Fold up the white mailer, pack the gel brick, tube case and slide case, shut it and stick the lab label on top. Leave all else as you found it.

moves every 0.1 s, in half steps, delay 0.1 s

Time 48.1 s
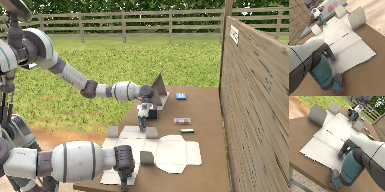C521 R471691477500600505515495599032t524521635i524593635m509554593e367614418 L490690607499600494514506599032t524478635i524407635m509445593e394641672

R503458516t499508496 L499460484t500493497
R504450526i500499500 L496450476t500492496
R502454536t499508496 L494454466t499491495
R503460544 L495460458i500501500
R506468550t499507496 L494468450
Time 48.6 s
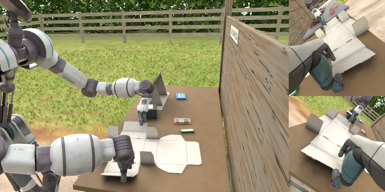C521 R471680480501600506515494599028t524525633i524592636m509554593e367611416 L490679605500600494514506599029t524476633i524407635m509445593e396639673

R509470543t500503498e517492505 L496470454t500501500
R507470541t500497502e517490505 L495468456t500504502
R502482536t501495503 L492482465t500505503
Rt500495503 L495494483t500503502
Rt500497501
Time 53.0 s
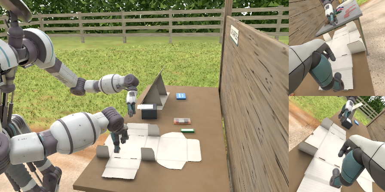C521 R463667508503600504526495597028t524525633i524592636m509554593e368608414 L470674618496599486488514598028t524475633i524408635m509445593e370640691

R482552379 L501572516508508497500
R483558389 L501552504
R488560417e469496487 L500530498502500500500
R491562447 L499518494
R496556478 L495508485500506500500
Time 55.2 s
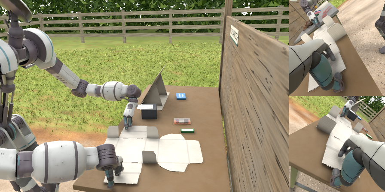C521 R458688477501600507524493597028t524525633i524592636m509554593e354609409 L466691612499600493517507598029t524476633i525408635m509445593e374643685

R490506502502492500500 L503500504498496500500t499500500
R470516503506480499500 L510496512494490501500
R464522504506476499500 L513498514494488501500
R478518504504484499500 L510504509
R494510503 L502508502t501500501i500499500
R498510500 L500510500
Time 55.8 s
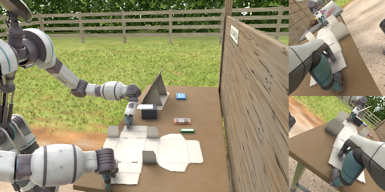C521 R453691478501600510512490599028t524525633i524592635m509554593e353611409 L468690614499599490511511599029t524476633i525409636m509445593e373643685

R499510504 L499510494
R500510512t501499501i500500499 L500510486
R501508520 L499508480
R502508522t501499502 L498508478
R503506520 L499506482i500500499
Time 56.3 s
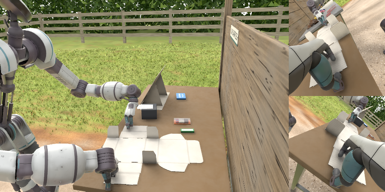C521 R453692480501600509511491599028t524525632i525592635m509554593e354611410 L468691612499600490511510599029t524475633i525408635m509445593e373643685

R501508520 L499508480
R501508520i500500501 L497508482
Rt500503500 Lt499497500
Rt500504499 L498510486t499495499i500500501
Rt500505499
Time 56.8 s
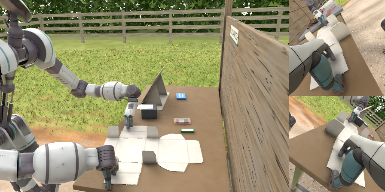C521 R453691481501600508511492599032t525520635i525592635m509554593e354611410 L468690611499600491511509599033t525480635i525408635m509445593e374644684

Rt500506498 Lt499494498
Rt500507498 Lt499493498
Rt500507497 Lt499492497
Rt499508497 Lt499492497
Lt499491497
R501510516t499509497 Lt499491497
R501506516 L497506484t499491496
R500498514t500509496 L498498486t499490496
R502490514t500510496 L500492486
R502484514 L500484486t499490495
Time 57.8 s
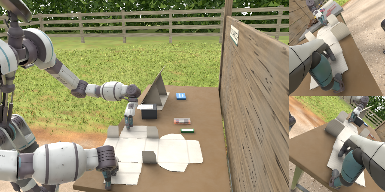C521 R453691481501600508512492599031t524522634i525592635m509554593e354611410 L468690611499600491511509599032t524478634i525408635m509445593e374644685

R501478516t499510495 L497480484t499489495
R499478518t499511495 L495478485
R500478522 L495480481t500489494
R502480524t499511494 L496480478
R502486522 L496488478t500490495
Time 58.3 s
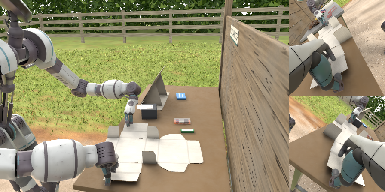C521 R453686481501600509512491599030t525523634i525592635m509554593e354609409 L468685611499600490511510599030t524476633i525408635m509445593e374642685

hold
Rt499508497 Lt500493498
Lt500494499
Rt498506499 Lt500495500
R503506516t498505500 L498506486
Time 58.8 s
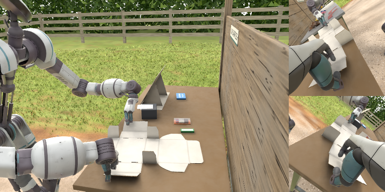C521 R453683482501600509511491599025t525528630i525592635m509554593e354609409 L468682610499600490511510599026t524473630i525408635m509445593e375642685

R504498522498500500500t498504501 L497498480500500500500t500496501
R503488528494500501500t499503502 L496490474504500499500t500497502
R503484532492500501500t498503502 L495486470508500501500
R506486534490500502500t499503501 L497486468512500500500t501497501
R506488535488500502500t499503501 L496488466512500500500
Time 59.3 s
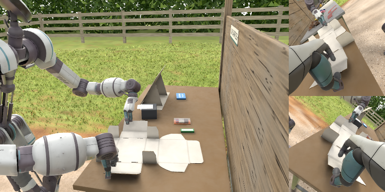C521 R453680484500600506512494599027t524526632i525592635m509554593e355607409 L468679608500600494511506599028t523475633i525408635m509445593e377641685

R504490538488500502500 L496488464512500498500
R504492538488500502500 L496492464512502498500
R504496536488500502500e528498509 L496496464510502500500t501496500
R504498536490500502500t499504500e528498511 L496500464508500501500
R505502532494500501500 L497502468506500501500
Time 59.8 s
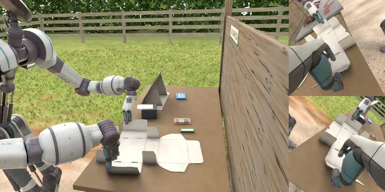C521 R454675490499600494512506599028t524525633i525592635m509554593e361606410 L467674602501600505511495599028t524475633i525408635m509445593e382640683

R504506522
R503510506502500500500 L499510494t502498501
R500514486510500498500t500502501 L502514514490500502500
R499518470518500499500 L503518530482500501500
R497522460524500498500 L503522542478500502500t502499502
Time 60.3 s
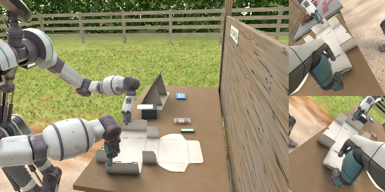C521 R455674493499600492512508599027t524526632i525592635m509554593e363606411 L467674599501600507511493599027t524474632i525408635m509445593e384640682

R498518464524500498500t500501501 L503518540478500502500
R498496474516500499500 L503492528484500503500t502499501
R501468492 L500462512490496504500t501499500
R507448517500502498500 L497444496487482508500
R513448542498506498500t501500500 L491450485479464520500t500501500
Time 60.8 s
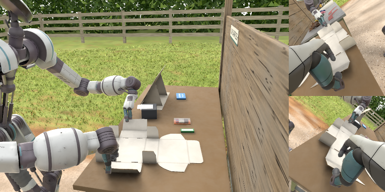C521 R454674486500600507512493599027t524526634i525592635m509554593e356605408 L468672606499600492510508599027t526474634i525408635m509445593e378640686

R521454576495508497500t500498500e539498516 L485462472469448530500t499502500
R529460601493510497500e555506527 L482468465461438535500
R532470616493512495500e568516539 L482476465463440533500t499501499
R533480620493512495500 L483482472468448528500t499500499
R534494618493512495500 L488486480477462520500
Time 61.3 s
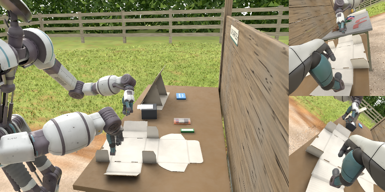C521 R460663505503600502519497598028t524525634i525592635m509554593e366606412 L463661598485592465465528589029t525476634i525408635m509445593e366646685

R534510616495510495500 L491492485484474513500
R530522604495510495500 L497498492
R525522587495508497500 L497502496496496503500
R519518564497506496500
R513512542
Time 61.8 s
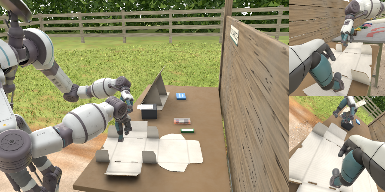C521 R468664532506600496527502596028t524525634i525592635m509554593e383614427 L462659594484586451445533577029t524475633i525408635m509445593e358651683

R504508522500502498500
L500500500
hold
hold
hold
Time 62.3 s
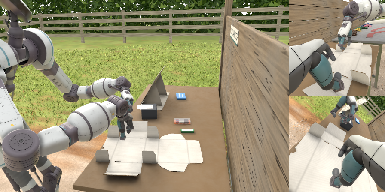C521 R470666537507600495529503596028t524525634i525592635m509554593e386616431 L462659594484586451445534577029t524475633i525408635m509445593e358651683

Lt500502502i500496501m500500501
Lt500515512i499479505m499493517
Lt500536516i501457504m497462542
Lt498553504i505446496m497422541
Lt495551486i506460490m499413518
Lt496533481i504476490m500440498
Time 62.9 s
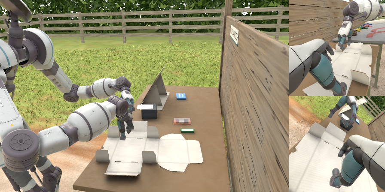C521 R470666537507600495529502596028t524525634i525592635m509554593e386616431 L462659594484586451445533577105t524511649i526364640m505408636e358651683

Lt499516487m500474494
Lm500485495
Lt501502497
Ri500501500
Rt500493507i499511504m500502507
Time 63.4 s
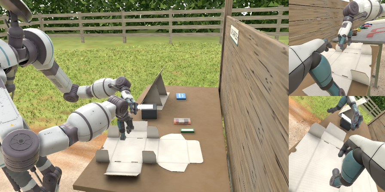C521 R470666537507600495529502596028t524525634i525592635m509554593e386616431 L462659594484586451445534577119t521544631i529341630m506341632e358651683

Rt500475515i500534505m498519530
Rt499455512i503550500m497562546
Rt496444492i506547493m498592530
Rt496458483i505534489m500582505
Rt497477483
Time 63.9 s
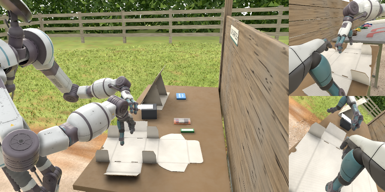C521 R470666537507600495529502596119t523479647i527643638m505613642e386616431 L462659594484586451445533577119t521544630i529341630m506340632e358651683

Rt500493492m500518493
Rt501498497m500506497
hold
R500508500t501503502i501496504m500496504 Lt500496503i500503504m500504504
R500518500t501507506i501493507m500492507e500500500 Lt500493507i500507507m500507507
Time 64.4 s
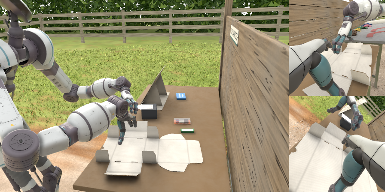C521 R470666537507600495529502596119t521456630i529660630m506660632e386616431 L462659594484586451445533577119t521544630i529341630m506340632e358651683

R500528502t500510509i500490509m500490509 L498502498496494503500t500490509i500510509m500510509
R502530502t500511509i500489509m500489509 L491504495489482508500t500491508i501508507m500506505
R500532502t500511508i500489509m500489509 L484508491483470517500t500496504m500506505e437530476
R498530500t500509506i500489508m500489508 L477510486475458522500t501498502i500504504m500505504e413538464
R498530500i500489508m500489508 L470512481469446530500
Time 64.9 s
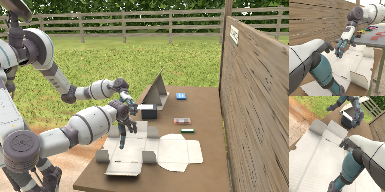C521 R470672538507600495529502596119t521469641i530646643m506646644e385618432 L460659593484581444435534568119t521533640i530351641m506350641e352654681

R500532500t500503502i500489507m500489507 L464516478461436535500t500499500
R500532500500500498500t500502501i500489506m500489505 L461522474459434535500t500498500
R500530500t500504502i500489504m500489502 L463530472463438533500t500501499i500502500m500501500e360544392
R500530500t500506504i500489503m500489501 L471540471472452525500t500499501i500501500m500499500
R500532500t500509505i500492501m500494500 L481556473484470515500m500499500
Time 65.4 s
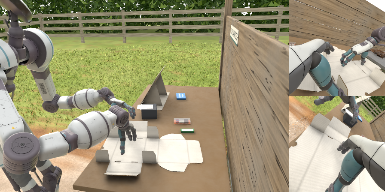C521 R470680538508600495529502596119t521477647i530629654m506628654e384621433 L453663586500557418404524517119t521531641i530354643m506354644e320664663

R502532500t500510505m500496500 L490564477493486505500i500499500
R502530502t500511504 L495564481
R500524502t500507502 L504550485
R498522500500500500500t500507502i500494501m500496501 L512532486
R498526500t500519504i500487502m500492501 L521514490500500500500
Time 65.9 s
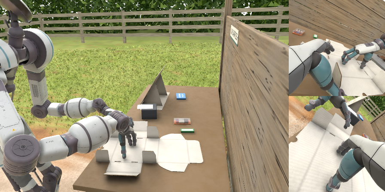C521 R470686538508600496529501596109t521491653i530620655m506621654e383623435 L451676580508550414402518501119t522530642i530354643m506353644e310667651

R500526500t501528504i500481502m500490500 L527498491496502501500
R500528498t501520503i500485502m500494500 L529486493492504501500
R499528496t501514502i500488501m500499500 L529478491488506500500
Rt501506501i501491501m500503500 L531472489484506499500e535508490
Rt501501500i501494501m500504500 L536470486482506499500t499499500
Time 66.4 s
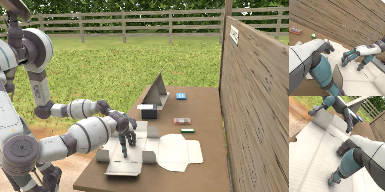C521 R470686539509600498529499596089t520505656i529616655m506612655e382624435 L456675578506546411402518503119t522531642i530354643m506353644e316668651

Rt501498500i501496501m500504500 L544470486480508499500
Rt502497500 L548472486480508499500t498499500
Rt502500500i501494501 L555478487480508499500
Rt502506501i501491501m500498500 L554484485482508499500t496498500
Rt502509501i501490501m500497500 L554490485484508499500
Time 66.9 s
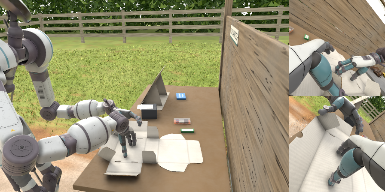C521 R470686539509600498529499596092t520504656i529616656m506616655e382624435 L464667574499531405402518506119t524531642i530354643m506353644e328670647

Ri501489501 L554496485487508498500t494498500
Rt502508501i501490501 L553502487489506498500t493499500
Rt502505501i501491501 L551506487491504497500
Rt502502500i501493501m500502500 L545510488493504497500t492500500
Rt501500500i501495501 L537512490497504494500
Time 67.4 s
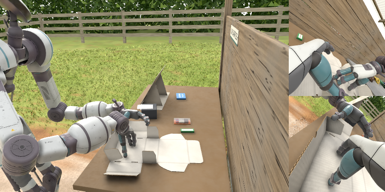C521 R470686539509600498529500596091t520504656i529617655m506614655e382624435 L476665571493520402402518511119t525530642i530354643m506353644e342671643

Rt501499500m500503500 L529512491497502494500t491499500
Rt501498500i501496501 L521512492497502496500t490499500
L520498486
Rt501503501i501493501m500499500 L524470474502500498500t489499500
Rt502509501i501490501m500497500 L540462475509496507500
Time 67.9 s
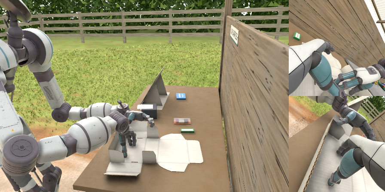C521 R470686539509600498529499596093t520504656i529617655m506616655e382624435 L481666569490518402403519513119t522530642i530354643m506353644e349671640

Rt502510501i501489501m500496500 L564478493520494523500
L571514514526490532500t499500500
Rt501507501i500490501m499500500 L555550515525490530500t505501500
Rt501502500i500492501m500502500 L532570507520492525500t507501500
Rt501499500i500495501m500503500 L518564499515496518500
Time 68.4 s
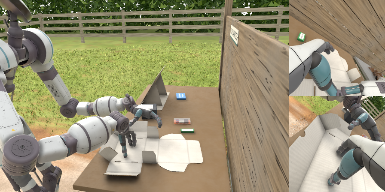C521 R470686539508600498529500596091t520504656i529617655m506613655e382624435 L494665568491532406400499509119t515529642i530354643m506353644e363666648

Rt501497500i501497501m500504500 L512542498510496510500
Rt501495499i501498500
Rt501497500i501497501m500501500 L504508499t501500500
Rt501504501i500493501m500498500
Rt501510501i500490501m500496500
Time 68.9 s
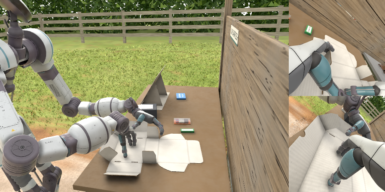C521 R470686539509600498529500596095t520502656i529617655m506617655e382624435 L496674568490538408401490506119t521530642i530354643m506353644e365665649

Rt501513501i500488501m500496500 L502504500
Rt501512501
Rt502509501i501490501m500500499 L504506501
Rt502501501i501494501m500503500 L504506501
Rt502497500i501497501m500504500 L504506499
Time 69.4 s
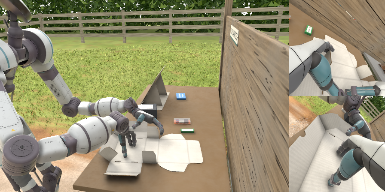C521 R470686539508600498529500596092t520503656i529617655m506613655e382624435 L496675568490538408401490506119t521530642i530354643m506353644e365665649

Rt501495499i501498500m500504500
Rt501496499
Rt501502500i500495500m500499500
Rt501504501i500494501 L502504500t500501499i500499499m500499499
Rt501501500i500496501m500499500 L491506493t500505497i500495496m500496496
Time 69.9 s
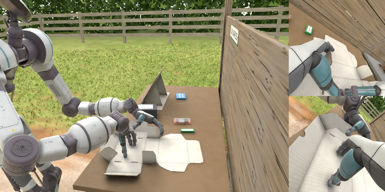C521 R470686539508600498529500596096t520501655i529617655m506617654e382624435 L496675568490538408401490506119t521530642i530354643m506353644e365665649

Rt501497500i501498501m500501500 L478510488t500508493i500492493m500493493
Rm500502500 L472510489t500509491i500491491m500491491
Rt501496499i501499500 L475504496498500500500m500493494
Rt501500500i501496501m500500501 L480492501492500501500i500496497
Rt501507501i500492501m500497500 L482482503486500502500
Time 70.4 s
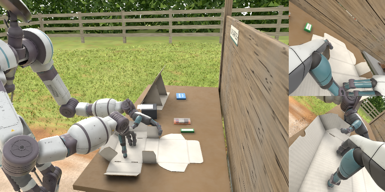C521 R470686539509600498529499596097t520501655i529617655m506618655e382624435 L491676566491538408401490506119t521540633i530344634m506344635e360667649

Rt501507501 L480476501484500503500e474508490
Ri500493501m500498500 L476476502482500503500
Rt501504501i500494501m500501500 L472476503482498503500i500501500m500502501
Rt501501500i500496501m500502500 L466476506481498505500m500504502
Rt501499500i500498501m500502500 L462480504483498505500m500505502
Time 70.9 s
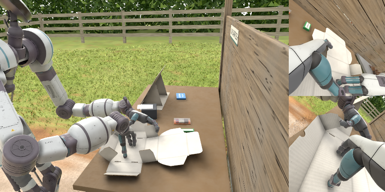C521 R470686539508600498529499596096t520501655i529617655m506615655e382624435 L485669567490525404401489507119t521541632i530343633m506339632e354668648

Rt501501500i500497501 L460484505483498505500m499507503
Rt501503501i500495501m500499500 L456490503487500504500m498508503
Rt501507501i500493501m500498500 L454494504491500506500m497508504
Rt501509501i500491501m500497500 L454502504494500503500m495508504
Rt502512502i500489501m500497500 L452512502m495508504
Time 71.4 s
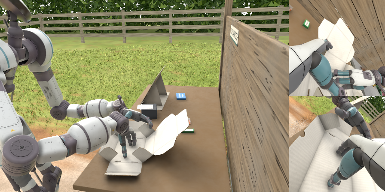C521 R470686539508600499529499596095t520501655i530617656m506616655e382624435 L475663568490513401401489509119t521541632i530343633m510340632e343670648

Rt502511502i500490501 L454520502500500500500m494508504
Rt502508501i500492501m500501500 L456526501500502498500
Rt502505501i500493501 L462532502499502496500
Rt502503501i500494501 L468536501499502494500m492503502
L476536500499502496500m491501501
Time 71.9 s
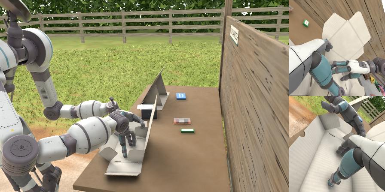C521 R470686539509600498529499596093t520502656i529617655m506615655e382624435 L464666569490514401400496509119t521541632i530343633m511346636e332670648

Rt502505501i500493501 L484532501500502498500m491500500
Rt502506501i500492501 L492526499m490500499
Lm489499499
Lt498500500
Lm488500500
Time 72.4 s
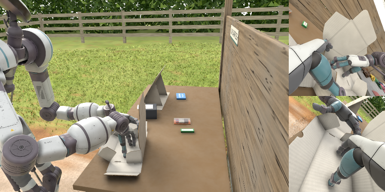C521 R470686539509600498529499596093t519503656i529617655m506615655e382624435 L459669569491516402401504510119t522542632i530343633m510344635e326671646

Lm487500499
L504522501497500505500i500503503m494502503
L505532503497500494500t501500500i500506506m496506506
L507534505497498492500i500509508m497509509
L511524506498500502500t499500500i500510509m496512510
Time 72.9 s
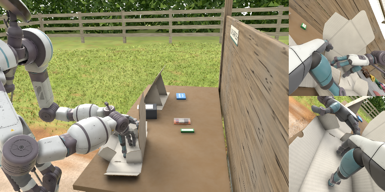C521 R470686539509600498529499596093t519503656i529617655m506615655e382624435 L459671570492515401401511509119t524543631i530347637m511344637e326671644

L513514506500500510500i500511508m495515510
L515510506500502514500i500511508m493517510
L513508504498502514500t498500500i500511507m493517509
L513508504498502514500i500511507m493517509
L513508502501500516500i500511505m493517507
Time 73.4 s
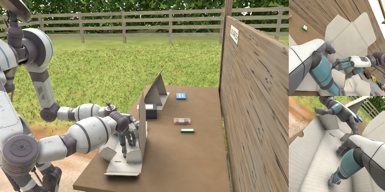C521 R470686539509600498529499596093t520503656i529617655m506615655e382624435 L462671572493516401401510509119t522543631i530362649m513355648e328671644

L513508502i500511503m493518505
L510510500500502514500i500511502m493517503
L511510502i500508501m493515502
L511510502500502514500i500508500
L510512500i500509500
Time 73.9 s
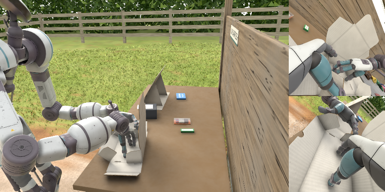C521 R470686539509600498529499596093t520503656i529617655m506615655e382624435 L465669573492516402401506509119t521543631i530381655m512371653e330671646

L510512500i500510500m494509502
L512514500i500510500m494511501
L512514500502500510500i500510500m494513501
L512514500t500501499i500510499m494512500
L510516498i500504499m494512500
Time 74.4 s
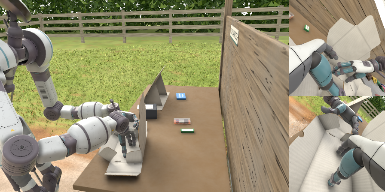C521 R470686539509600498529499596093t520503656i529617655m506615655e382624435 L467668574492516402400504509119t521544631i530397655m512380654e333670647

L510516498i500503500m494512501
L510518498501502506500m494512500
L512518498m494512500
L511518496501500504500i500501500m495512500
L511518496501500504500m495512500
